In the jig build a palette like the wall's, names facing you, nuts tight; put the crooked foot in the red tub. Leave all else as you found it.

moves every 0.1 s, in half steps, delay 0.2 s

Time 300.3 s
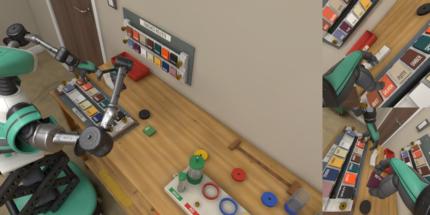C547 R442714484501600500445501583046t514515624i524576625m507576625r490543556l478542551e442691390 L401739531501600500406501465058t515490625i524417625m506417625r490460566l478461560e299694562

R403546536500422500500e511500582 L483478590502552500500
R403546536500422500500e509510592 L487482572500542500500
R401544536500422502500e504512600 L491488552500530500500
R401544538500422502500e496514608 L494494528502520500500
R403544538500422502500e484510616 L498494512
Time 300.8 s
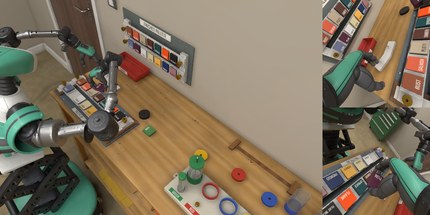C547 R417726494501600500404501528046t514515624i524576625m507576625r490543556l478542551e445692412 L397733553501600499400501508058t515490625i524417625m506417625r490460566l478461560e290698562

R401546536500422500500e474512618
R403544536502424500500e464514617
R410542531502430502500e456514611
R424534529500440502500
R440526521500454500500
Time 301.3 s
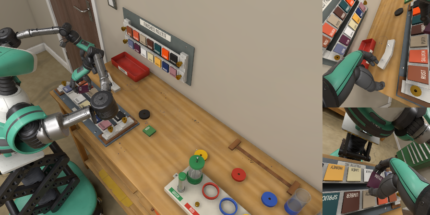C547 R392738503500600500408500460046t514515624i524576625m507576625r490543556l478542551e438695441 L397733555501600500401501514058t515490625i524417625m506417625r490460566l478461560e290698562

R458518513502468500500
R478516506502482500500
R492520502t503521496
R500518500
R500508500500500500500
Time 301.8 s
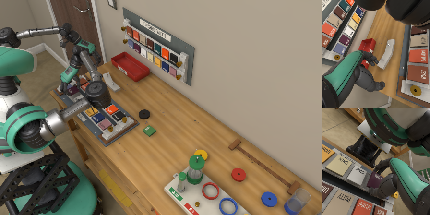C547 R380744507500600500426500433046t514515624i524576625m507576625r490543556l478542551e431698453 L397733556501600501401501514058t515490625i524417625m506417625r490460566l478461560e290698562

R500502500
Rt501523496
hold
hold
R500504500500498500500
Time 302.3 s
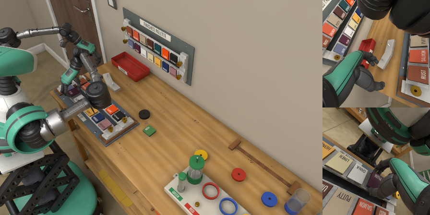C547 R380746508500600500426500433046t515515624i524576625m507576625r490543556l478542551e431699453 L397733555501600500401501514058t515490625i524417625m506417625r490460566l478461560e290698562

R500508500
R500512498
R500512498
R500510500
R500506500t501511499i499495500m499495499
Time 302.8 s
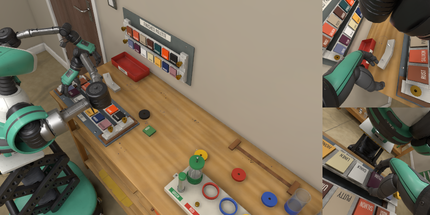C547 R380748507500600500426500432046t515515624i524576625m507576625r490543556l478542551e431700453 L397733556501600500401501514058t515490625i524417625m506417625r490460566l478461560e290698562

R500504500t500499500i500499500m500499500
R500504500i500501500m500501500
Rt500499500i500502500m500502500
R500504500t500499500i500503500m500503501
Rt500498500i500503500m500504501e498492502
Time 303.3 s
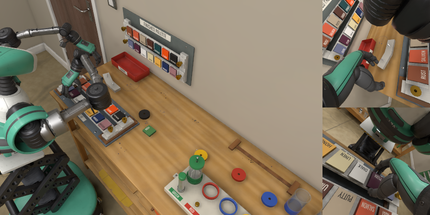C547 R381749507500600500426500432049t515512625i524577625m507576624r490543556l478542551e431701453 L397733555501600501401501514058t515490625i524417625m506417625r490460566l478461560e290698562

Rt500497500i500505500m500508501r500500503l501498502
Rm500510501r500499504l501498503
Rt500499500m500510501r500497504l500498506
Rm500501500r500498505l500499505
R500496500t500501500r500499505l500499503 L500500498500498500500
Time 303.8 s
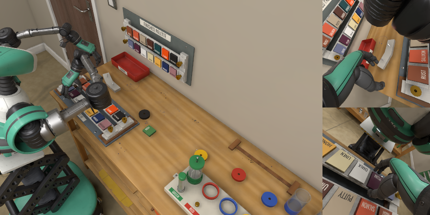C547 R381750508500600500426500432059t515510625i524583625m507585625r490542559l479540553e431700453 L397733556501600500401501514058t515490625i524417625m506417625r490460566l478461560e290698562

R506478498500506500500m500497500l500500502 L508504498500490502500
R516460498500516500500l500500502 L518512500500478502500
R538462495500536500500r500500502 L530522500500464500500t500496500i500502500m500502500l501500499
R558476493500556500500e539492437 L538530499500452500500t500498500l501500500
R574486491500572500500e547490413 L546534499500444500500t500497500
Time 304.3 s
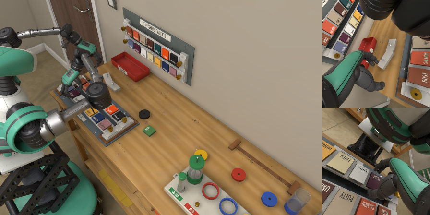C547 R383745507500600500421500438058t515510625i524583625m507584625r490540565l478539559e434698449 L399735556500600500400500504058t515489625i524417625m506417625r490460566l478461560e293697563

R582486489500580500500e543488407 L550534499502440500500t500493499i500504500m500504499r500499498l500499498
R584486489500582500500e536490403 L546532499502444500500t500500499i500501500m500501500r500500501l500499500
R582486491500582500500e528494404 L536526499502454500500t500502500r500500501l500500501
R582486491500582500500e521492408 L522518500500468500500
R582486491500580500500 L514510500500480500500
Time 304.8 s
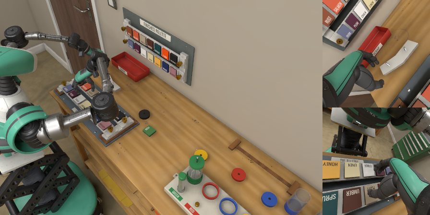C547 R402741505500600500400500500058t515510625i524583625m507583625r491540566l478539559e444696426 L411743555500600500410500457049t515485624i524420625m506420625r490460566l479460559e306695562

R582486491500580500500 L506506500
R582486491500582500500
R582484491500582498500e497486426
R582486491500582498500e493484434
R582486491500580500500e491482442
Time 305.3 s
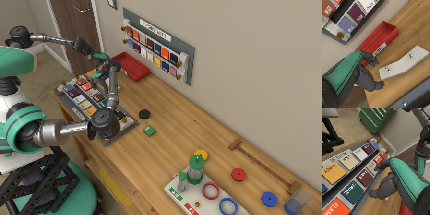C547 R424737503500600500425500567058t515510625i524583625m507583625r491540566l478539559e445694404 L414745556500600500416499446053t515487624i524420625m506419625r490460566l479461560e309696562

R578486491500578500500
R566488491500566500500
R554490493500554498500
R538494495500538498500
R522496500500524500500
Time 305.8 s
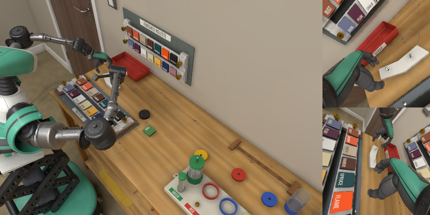C547 R443734500499600500481500598058t515510625i524583625m507583625r491540566l478539559e443691393 L414745555500600500415500447053t515487624i524420625m506419625r490460566l479461560e309696562

R510498500500512500500
hold
hold
hold
L510500482
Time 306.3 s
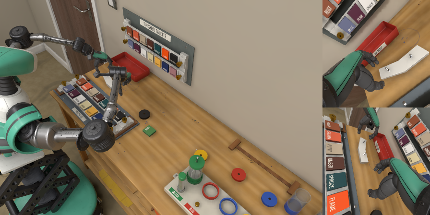C547 R447733500500600500497500600058t515510625i524583625m507583625r491540566l478539559e443691392 L414745556500600500415499447053t515487624i524420625m506419625r490460566l479461560e309696562

L523500462
L533500443e544490489
L537500437e550484485
L531498447e542492487
L521500464e528498492
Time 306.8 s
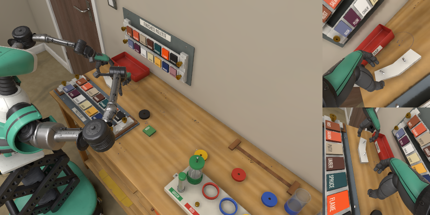C547 R447733500500600500497500600058t515510625i524583625m507583625r491540566l478539559e443690392 L418745547499600500415499447053t515487624i524420625m506419625r490460566l479461560e317694560

L510500482
hold
hold
L500498500
L500502500
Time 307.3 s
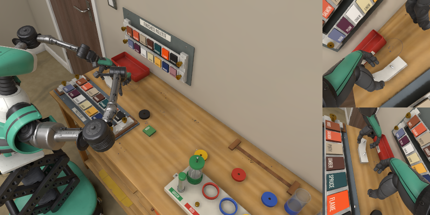C547 R447733500500600500497500600058t515510625i524583625m507583625r491540566l478539559e443690392 L422745541499600500415499447053t515487624i524420625m506419625r490460566l479461560e321693559

L500522500500502498500
L500544500
L500550502
L500542502
L500524500
L498510498502502500500
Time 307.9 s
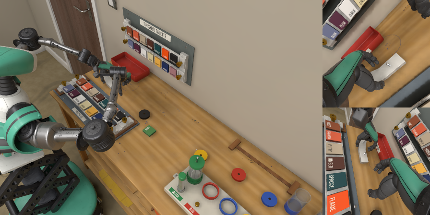C547 R447734500500600500497500600058t515510625i524583625m507583625r491540566l478539559e443690392 L423754541500600500415500447053t515487624i524420625m506419625r490460566l479461560e322698559

hold
Lt500497500i500503500m500503500
Lt500491500i500509500m500508500
Lt500496500i500505500m500505500
Lt501490499i499505500m500505499r500500499l500500499
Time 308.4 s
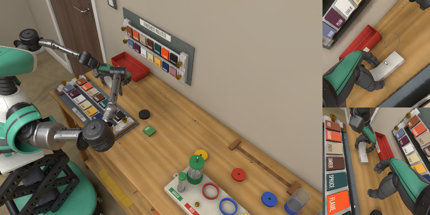C547 R447733500500600500497500600058t515510625i524583625m507583625r491540566l478539559e443690392 L422756541500600501415500448046t515484625i524423626m506423625r490460566l479461560e322698559

Lt502478495i499509498m500509497r500500497l500500497
Lt503464488i498517495m500517494l501500497
Lt503465488i498519495m500518494r500500497
Lt503465487i498520494m499519493r500500497l501499497
Li499520495m499519494
Lt503466488i499519495m499518494r500500497l500500498
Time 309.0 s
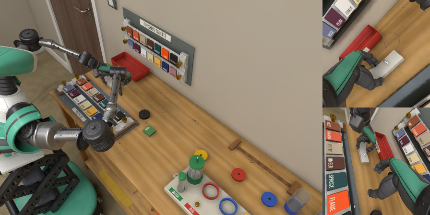C547 R447733500500600500497500600058t515510625i524583625m507583625r491540566l478539559e443690392 L422756541500600501415500448036t515478624i523427625m507427625r490460563l479461557e322698559

Lt502468490i499518496m500516495r500500497l500500498
Lt502471490i498516496m500515495l500500498
Lt501474492i499515497m500514496r500499497l500499498
Lt501476493i499513497m499512496l500499498
Lt501478494i499512497
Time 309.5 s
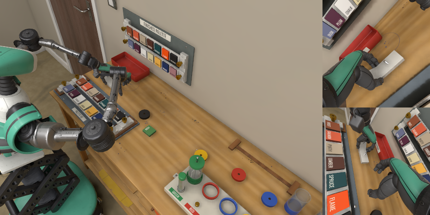C547 R447733500500600500497500600058t515510625i524583625m507583625r491540566l478539559e443690392 L422756541500600501415500448036t515478624i523427625m507427625r490460559l479460553e322698559

L500496500t501479495i499511498m499511497r500499499l500499499
L500476502
L502452504500500498500r499498499e496476498
L510430514502496494500t502477494e496468496
L520422528506490492500e506468492
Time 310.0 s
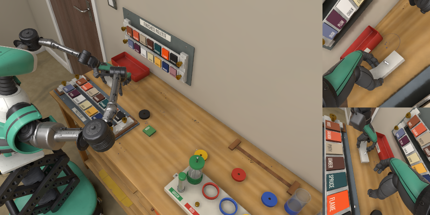C547 R447734500500600500497500600058t515510625i524583625m507583625r491540566l478539559e443690392 L423751541501600500415501448036t515479624i524428625m506427625r490458556l478458551e321696559

L537434549510482488500t502476493i499512497m499511496
L549460565512476484500
L559482575514472482500t502475493i499513497m499512496
L561494577516472482500t503473492m500513496e542504483
L557500573518472484500i499514497e546504479
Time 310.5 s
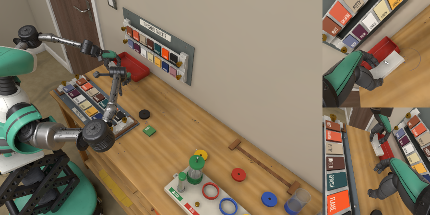C547 R447734500500600500497500600058t515510625i524583625m507583625r491540566l478539559e443690392 L433738555511599509425515435036t515479624i524428625m506428625r490457556l478458551e326693557

L549500565518476484500e546506479
L539500547514482488500
L527502532510488492500
L512510516t502474493i498513497m499512496
L504520506502496498500
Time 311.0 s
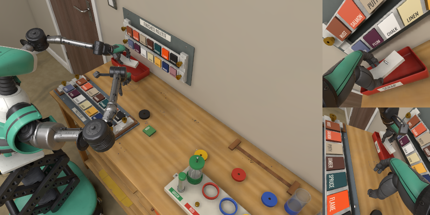C547 R447733500500600500497500600058t515510625i524583625m507583625r491540566l478539559e443690392 L445738570519595524440530426036t515479624i524428625m507428625r490457556l478458551e336694552

L500516500t502475493i499512497
hold
Lt502476494m500511497
hold
L500502502
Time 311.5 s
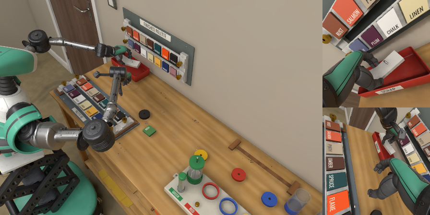C547 R447733500500600500497500600058t515510625i524583625m507583625r491540566l478539559e443690392 L446741571519595525442531425036t515479624i524428625m506428625r490457556l478458551e337696552

L506516510
L512530518496500502500
L518540522486500510500t502476494
L518540520478500516500
L512538512474500520500
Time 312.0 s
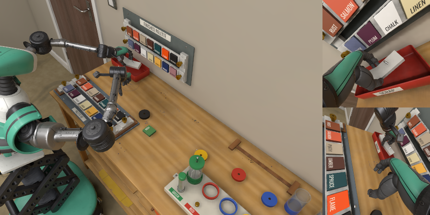C547 R447733500500600500497500600058t515510625i524583625m507583625r491540566l478539559e443690392 L448746574516596521441526423036t515479624i524428625m507428625r490457556l478458551e340699550

L504532504474500518500
L498524500480500516500
L498516498486500510500
L498508498492500506500
hold
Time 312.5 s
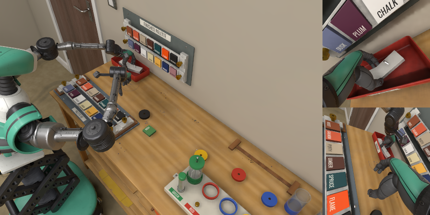C547 R447733500500600500497500600058t515510625i524583625m507583625r491540566l478539559e443690392 L449754575501600501439502421036t515479624i524428625m507428625r490457556l478458551e347704545

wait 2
Lt501488498i499506499m499506499
L498498500t500501500i500501500m500501500
Li500499500m500499500
Lt500501500i500498500m500498500
Lt500501500i500497500m500497500
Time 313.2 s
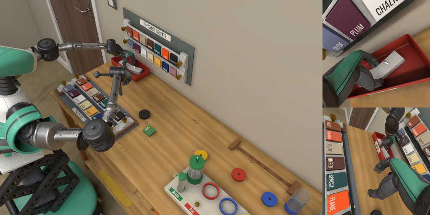C547 R447734500500600500497500600058t515510625i524583625m507583625r491540566l478539559e443690392 L448755575500600500439500421039t515481625i524428625m507427625r490457556l478458551e348704545

R500496500 L500496502t500502500i500497500m500497500
R500478500 L502488502508500494500t500503500
R500460500t500499500i500501500m500501500 L502480500516500488500r500501502l500501501e480482516
R498450500e496480504 L500470498524500482500e470474522
R498456498 L496464494526500480500t500500499r500501504l500500503
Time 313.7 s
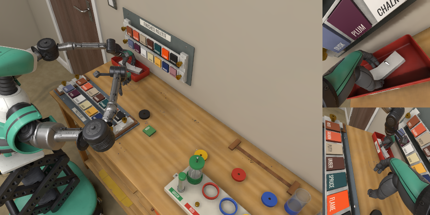C547 R448731500500600500497500600058t515510625i524583625m507583625r491540566l478539559e443689393 L449753575503600504439505421046t515484625i524424625m507423625r490457556l478458551e346702546

R500470500 L488458486526500482500t500499500r500501504l500501503
R498490500498500500500 L480460480522500484500
R500498500 L480464480512500490500r500500502l501502504
L484468484504500496500r500500502
L490458492r500500502l501501503
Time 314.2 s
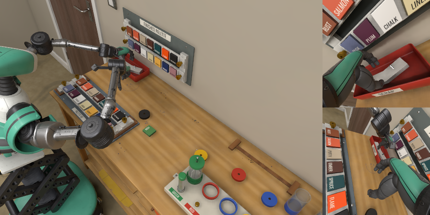C547 R447724500500600500497500600059t515510625i524584625m507584625r491540566l478539559e442687394 L447744573519595524442531425045t515484624i524423625m507423625r490459561l478460555e337696552

L494444494t500502500i500498500m500498500r500500502
L488424490492502506500r500500502l500500502e490462496
L478416480484506512500i500498500m500498500r500500502e488458496
L463432469474508520500t500504500i500495500m500496500e486466498
L455464459468512527500t500502500i500498500m500498500e488478500
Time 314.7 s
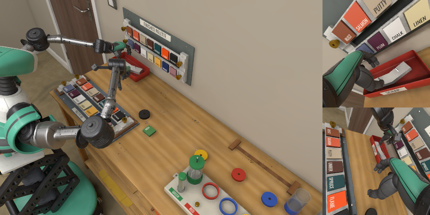C547 R448724500500600499497501600059t515510625i524584625m507584625r491540566l478539559e442687394 L443730570517596522441528424048t515485625i524422625m507421625r490459565l478461559e334689552

L461484465472510524500t500505500i500495500m500495500
L474494474482508516500r500501501
L486500488490504508500
hold
hold
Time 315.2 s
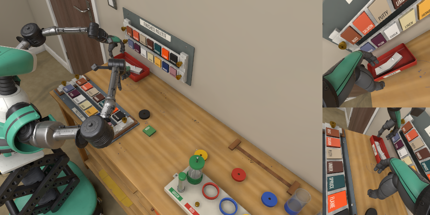C547 R448724500500600499497501600059t515510625i524584625m507584625r491540566l478539559e442686393 L434723561501600501432502427059t515490625i524416626m507416625r490460566l478461560e332686552

L500500498
L500500498
hold
hold
hold
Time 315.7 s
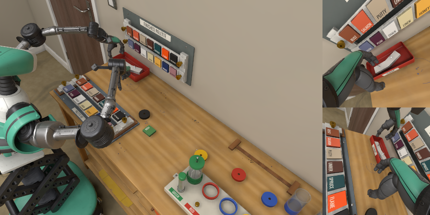C547 R448724500500600499497501600059t515510625i524584625m507584625r491540566l478539559e442686393 L434723561501600500432500427060t515491625i524416625m507415625r490460566l478461560e332686552

hold
hold
hold
hold
hold
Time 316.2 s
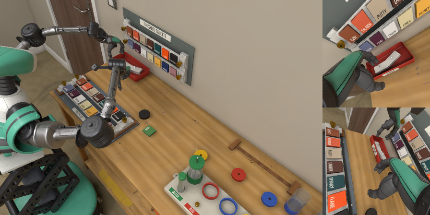C547 R448724500500600500497500600059t515510625i524584625m507584625r491540566l478539559e442686393 L434723561501600500432500427060t515491625i524416625m507415625r490460566l478461560e332686552

hold
hold
hold
hold
hold
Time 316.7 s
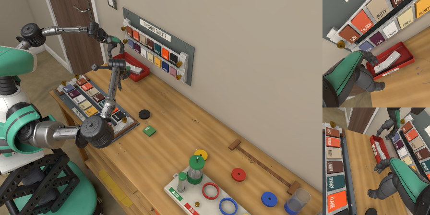C547 R448724500500600500497500600059t515510625i524584625m507584625r491540566l478539559e442686393 L434723561501600500432500427060t515491625i524416625m507415625r490460566l478461560e332686552

done
